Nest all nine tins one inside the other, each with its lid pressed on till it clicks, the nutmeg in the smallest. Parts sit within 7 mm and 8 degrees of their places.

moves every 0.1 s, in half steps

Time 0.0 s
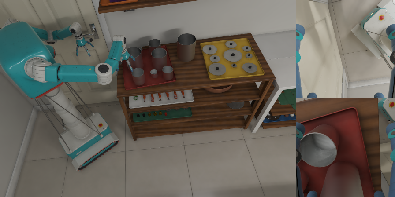C553 R433765522500600500439500580126t500427623i572500623m500572623r428500623e416710452 L341778588500600501562500421126t500573623i573500623m500427623r427500623e276751604

R499498498 L499498498
B500500498
B499500494
R497496499 B499500486
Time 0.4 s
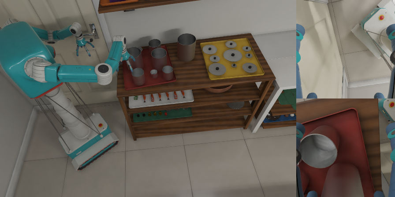C553 R433765522500600500440500580126t500427623i572500623m500572623r428500623e415710452 L342779588500600500562500421126t500573623i573500623m500427623r427500623e276751604

B498500478
R498496496 B497499472
B497498467
B496497460
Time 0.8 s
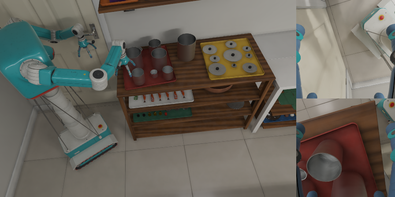C553 R433765511500600500446500584126t500427623i572500623m500572623r428500623e410710443 L347778584500600501556500417126t500573623i573500623m500427623r427500623e283751605

L502498499 B495496454
R499498498 B495495448
B495493442
B494492436
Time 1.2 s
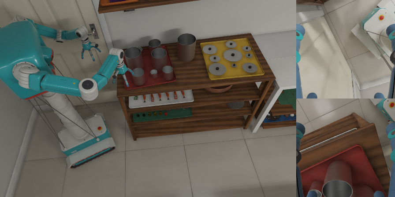C553 R431765491500600500458500591126t500427623i572500623m500572623r428500623e399710426 L356778575500600500543500410126t500573623i573500623m500427623r427500623e296751605

B493490430
R499498498 B492488426
B490485423
L502498499 B489483419
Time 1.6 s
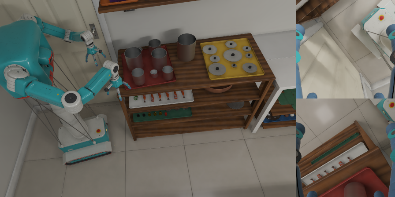C553 R423765461500600500479500598126t500427623i572500623m500572623r428500623e381710407 L369779560500600500523500403126t500573623i573500623m500427623r427500623e314751603

B489481411
R501498497 B489478408
R501498497 L501498497 B488476407
B488473405
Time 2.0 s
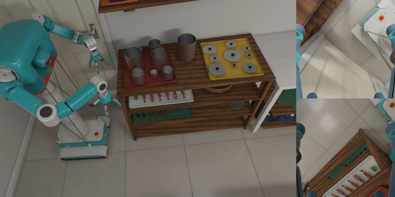C553 R411765435499600500499500600126t500427623i572500623m500572623r428500623e355710390 L378778543500600500503500400126t500573623i573500623m500427623r427500623e334751595

B488470400
R499498498500502500500 B490467397
B491465394
B493463394
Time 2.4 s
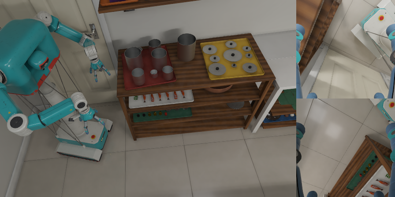C553 R386765407500600500526500597126t500427623i572500623m500572623r428500623e324710378 L382778519500600500476500403126t500573623i573500623m500427623r427500623e353751582

B494460398
B496458395
L499498498500502500500 B498455400
B500453414
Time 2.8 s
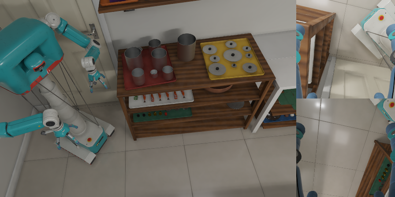C553 R352765382500600500553500585126t500427623i572500623m500572623r428500623e286710373 L382778491500600500448500414126t500573623i573500623m500427623r427500623e371751562

L500498500500500500500 B501450435
B500447451
R504498503500498500500 B499445457
R502496504 L500498504 B497444442
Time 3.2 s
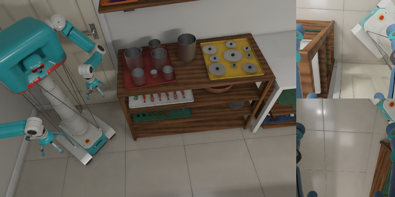C553 R334765374499600500565500576126t500427623i572500623m500572623r428500623e266710375 L380779477500600500436500423126t500573623i573500623m500427623r427500623e380751547

B497443435
B499440450
B500439462
B501437483
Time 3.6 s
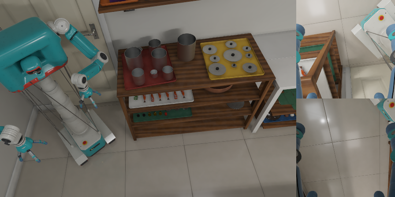C553 R311765366500600500578500563126t500427623i572500623m500572623r428500623e241710381 L374778459501600500423500436126t500573623i573500623m500427623r427500623e388751526

R504496503 B500435495
B498435491
B497435487
B498435483
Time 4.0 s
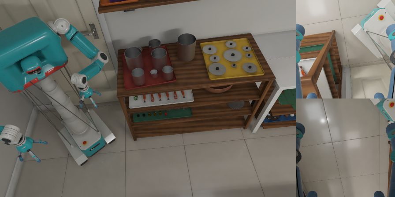C553 R310765367500600500578500563126t500427623i572500623m500572623r428500623e241710382 L374779459500600500423500437126t500573623i573500623m500427623r427500623e388751526

hold
hold
R504500500 L503500501
L503498507500498500500
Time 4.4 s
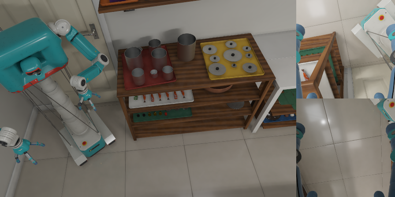C553 R311765365500600501578500563126t500427623i572500623m500572623r428500623e238710382 L375779459500600500423501436126t500573623i573500623m500427623r427500623e389751522

hold
hold
L496496495
hold
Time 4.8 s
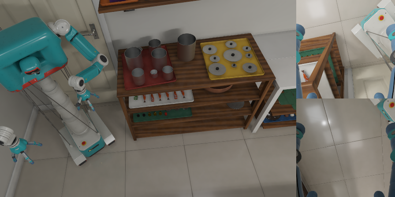C553 R302765365500600500582500558126t500427623i572500623m500572623r428500623e235710384 L371778454501600500420500440126t500573623i573500623m500427623r427500623e389751520

hold
hold
R497496504 L497496504 B500501492
B504503469
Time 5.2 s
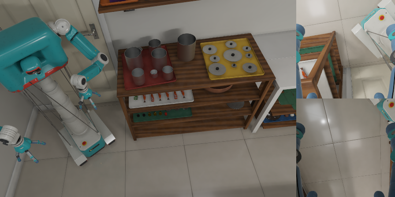C553 R308764365500600500579500561126t500427623i572500623m500572623r428500623e239710381 L373778457501600500422500437126t500573623i573500623m500427623r427500623e388751523

R492500493 B509503476
B511503493
B515503512
B520503518
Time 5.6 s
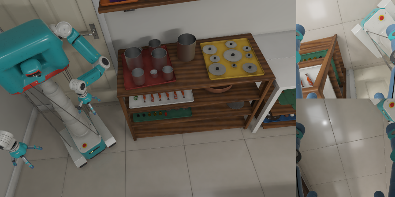C553 R307765359500600500581500559126t500427623i572500623m500572623r428500623e236710379 L375778448501600500420500440126t500573623i573500623m500427623r427500623e392751514

B525504521
B530504522
R504500500 L503500501 B535505520
R503498501 B540506517
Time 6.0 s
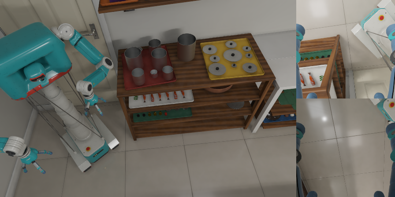C553 R323765351500600500577500564126t500427623i572500623m500572623r428500623e253710365 L385778445501600500424501435126t500573623i573500623m500427623r427500623e399751511

B543506514
B546506511
B550507511
L500498500 B554507510
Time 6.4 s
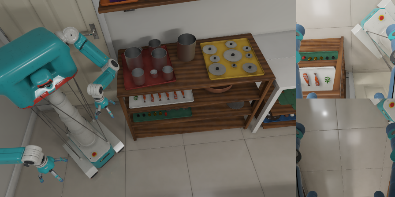C553 R352765337500600500570500571126t500427623i572500623m500572623r428500623e277710347 L405778437501600500431500427126t500573623i573500623m500427623r427500623e409751505

B557507509
B560507509
B563507510
B566508511
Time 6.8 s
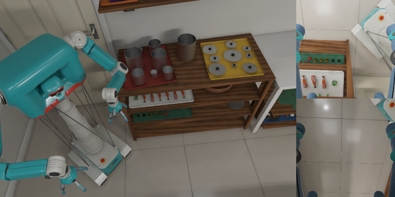C553 R384765324500600500563500578126t500427623i572500623m500572623r428500623e308710327 L427778428501600500438501421126t500573623i573500623m500427623r427500623e425751496

B569508512
B571508513
B572508515
B573508515
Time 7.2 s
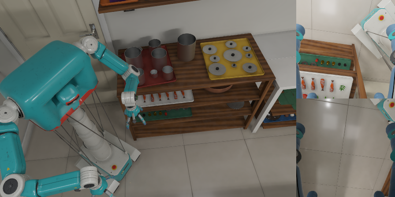C553 R422765312500600500555500584126t500427623i572500623m500572623r428500623e346710307 L454778420501600500447501415126t500573623i573500623m500427623r427500623e444751488

B575508515
B575508516
B576509517
B576509516
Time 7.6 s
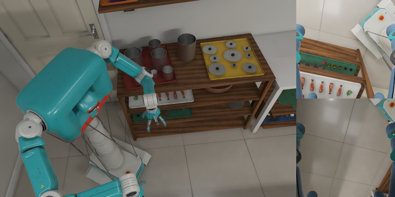C553 R464765303500600500545500589126t500427623i572500623m500572623r428500623e388710290 L483778414501600500457501410126t500573623i573500623m500427623r427500623e466751481

B576509516
B576509516
B575509516
B573509515
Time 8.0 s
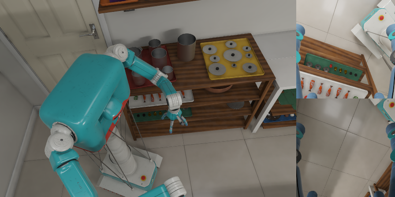C553 R502765300499600500536500593126t500427623i572500623m500572623r428500623e433710278 L510778412500600500466501406126t500573623i573500623m500427623r427500623e489751476

B572510514
B571510514
B569510513
B567510512
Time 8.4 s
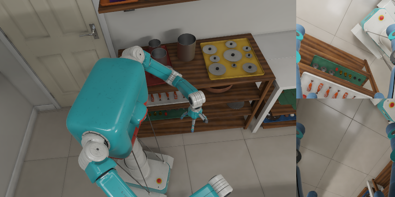C553 R548765301499600500524500597126t500427623i572500623m500572623r428500623e477710271 L542778413500600500478500402126t500573623i573500623m500427623r427500623e511751474

B564510511
B562511510
B559511508
B556511506
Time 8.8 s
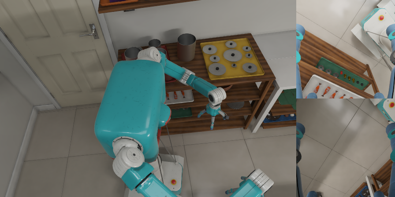C553 R579765304499600500516500599126t500427623i572500623m500572623r428500623e517710269 L564778416500600500486500401126t500573623i573500623m500427623r427500623e530751474

B552512505
B549512504
B545512502
B541513499
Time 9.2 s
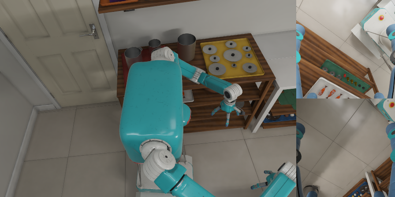C553 R611765311499600500507500600126t500427623i572500623m500572623r428500623e549710269 L587778421500600501495501400126t500573623i573500623m500427623r427500623e546751476

B537513498
B533513496
B529514494
B525514491
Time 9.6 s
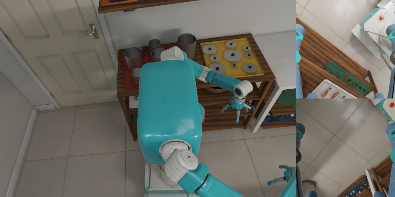C553 R630765316499600500502500600126t500427623i572500623m500572623r428500623e571710272 L600778424500600500500500400126t500573623i573500623m500427623r427500623e557751477

B521514489
B517515488
B513515486
B508515483
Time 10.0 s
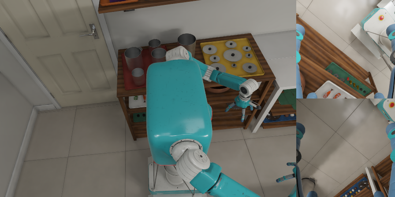C553 R639765318499600500500500600126t500427623i572500623m500572623r428500623e582710273 L606778426500600500502500400126t500573623i573500623m500427623r427500623e563751478

B503515482
B500515490
B500514503
B502513513
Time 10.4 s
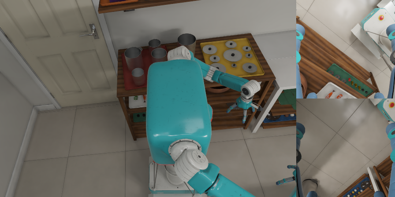C553 R637765315500600500503500600126t500427623i572500623m500572623r428500623e580710271 L608778424500600501499501400126t500573623i573500623m500427623r427500623e567751477

B503514522
R501498502 L501498502 B505514526
B506515529
L499498503 B507517531
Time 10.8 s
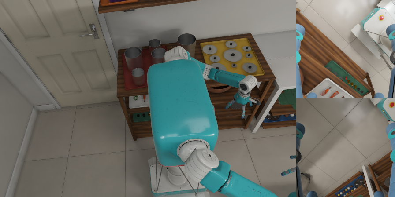C553 R647765328500600500492500600126t500427623i572500623m500572623r428500623e593710278 L606778433500600501510500400126t500573623i573500623m500427623r427500623e561751481

B509518536
R501498502 B510520539
R502498504 B511521538
B513523540
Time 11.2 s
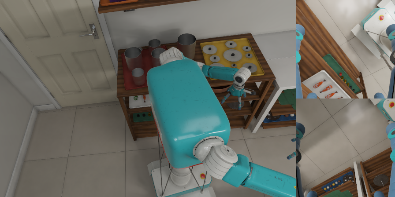C553 R661765352500600500475500597126t500427623i572500623m500572623r428500623e615710292 L602778448500600501527500404126t500573623i573500623m500427623r427500623e549751487

B515525543
B516527547
B518528551
L498498501 B520531554
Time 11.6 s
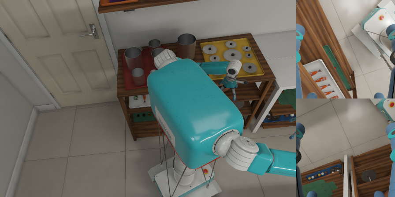C553 R670765378500600500458500591126t500427623i572500623m500572623r428500623e639710313 L595778462500600501544501410126t500573623i573500623m500427623r427500623e535751491

B521533556
B522535559
R499498503 B523536562
B524539562
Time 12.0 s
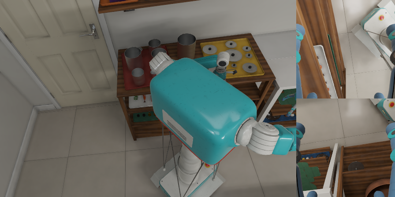C553 R677765420500600500435500576126t500427623i572500623m500572623r428500623e661710345 L582778481500600501566500425126t500573623i573500623m500427623r427500623e518751494

B523541562
B523543563
B523545562
B522548560
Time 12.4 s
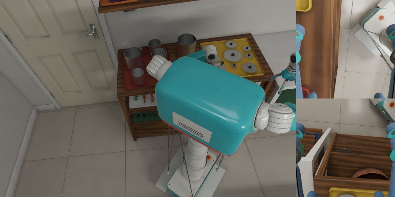C553 R675765456500600500420500560126t500427623i572500623m500572623r428500623e677710384 L569778495500600501581500441126t500573623i573500623m500427623r427500623e502751492

L498498501 B521550559
B520552558
B519555554
B519557552
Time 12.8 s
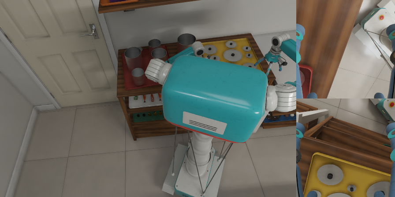C553 R662765497500600500407500537126t500427623i572500623m500572623r428500623e683710424 L550778507500600500593500464126t500573623i573500623m500427623r427500623e487751487

B518559549
B516561545
L500498500 B515563540
B513566535
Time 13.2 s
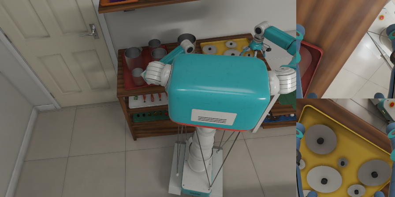C553 R649765523500600500402500521126t500427623i572500623m500572623r428500623e681710459 L536778513500600500598500481126t500573623i573500623m500427623r427500623e476751482

R499498498 B511567531
B510569525
B509571519
B507572513
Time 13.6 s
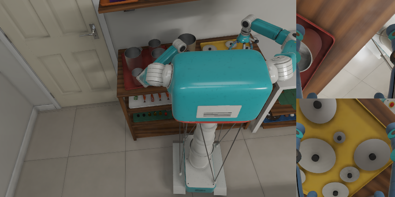C553 R632765544500600499400500505126t500427623i572500623m500572623r428500623e676710483 L523778516500600500600500497126t500573623i573500623m500427623r427500623e469751477

B504574508
R501496497 B502575501
B501576495
L501496497 B499577488
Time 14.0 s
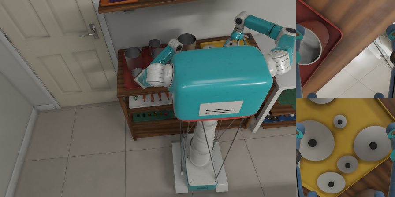C553 R625765552500600499400500499126t500427623i572500623m500572623r428500623e672710496 L518778518500600500600500503126t500573623i573500623m500427623r427500623e466751474

hold
hold
hold
hold
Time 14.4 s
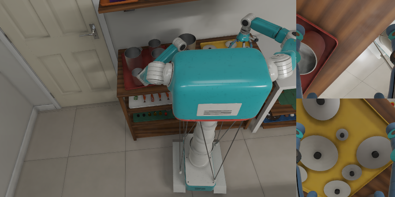C553 R632765546500600500400500504126t500427623i572500623m500572623r428500623e676710487 L522778518499600501600501498126t500573623i573500623m500427623r427500623e469751480

hold
hold
L506496499
R509496491
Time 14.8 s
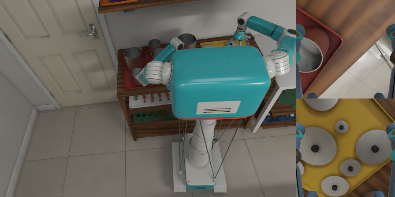C553 R629765549500600499400500503126t500427623i572500623m500572623r428500623e673710491 L521779520500600500600500499126t500573623i573500623m500427623r427500623e467751478

hold
R491494500
R495500504 L497500504 B501500498
R506500499500502500500 L504500505500502500500t500507497i507500497m500493497r493500497
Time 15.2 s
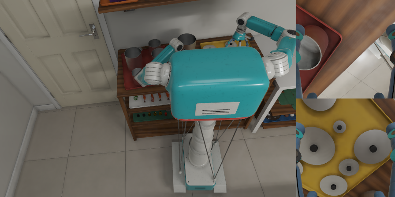C553 R633765546501600500400501507126t500427623i572500623m500572623r428500623e673710491 L523779521500600500600500495126t500573623i573500623m500427623r427500623e467751478

R530502488500506500500 L521494508500504500500t500518490i518500490m500482490r482500490
R508496494500500500500 L510496493500502500500t500526482i527500481m500473481r473500481
R485492501 L486496489502498499500t500525480i526500479m500474479r474500479
R485496505 L487498495500496500500t500516485i518500483m500482483r482500483
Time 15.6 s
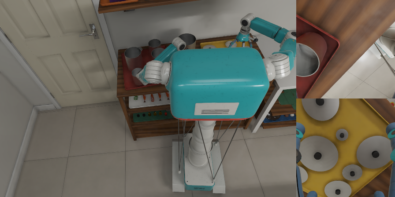C553 R634765545500600499400500507126t500427623i572500623m500573623r428500623e675710486 L524778520500600501600500494126t500597608i596500609m500404609r404500609e469751481

hold
R504498498 Lt500503496
hold
R501490493t500505500i495500500m500495500r505500500 L496494497500504500500t500497503i495500505m500505505r505500505
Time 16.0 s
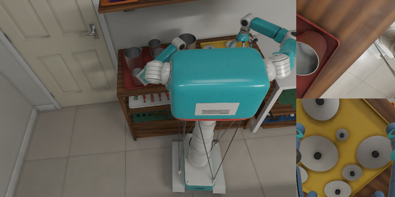C553 R634765545500600499400500507126t500427623i572500623m500572623r428500623e675710486 L523778520500600500600500495126t500604600i604500600m500396600r396500600e469751481

R505472482t500512500i488500500m500488500r512500500 L491478495500512500500t500489509i488500511m500512511r512500511e477480513
R507448468t500512500 L481462491500522500500i489500509m500511509r511500509e459464521
R507426455t500510499i490500499m500490499r510500499 L468448489500530500500t500495503i495500504m500505504r505500504e449454524
R508414443t500506500i490500500m500489500r510500500 L465440486500536500500e447448523
